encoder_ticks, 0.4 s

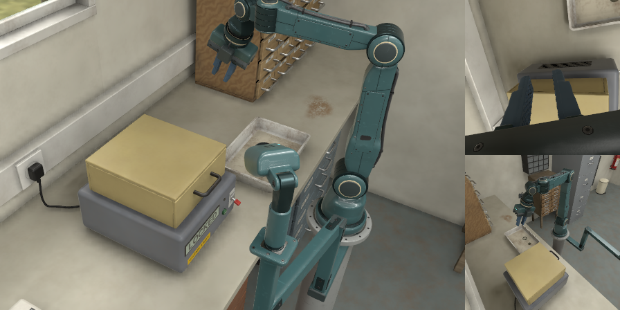R joints -14 -4 95 35 67 68, 383 11 384, 34 -14 -93, -94 -6 -34, 25. Camera -130 997 999, 33 -71 -62, -88 -47 6
1884,2007,3127,2449,2811,2817,25

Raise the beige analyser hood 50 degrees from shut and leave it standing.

1827,1977,3222,2308,2757,2420,25
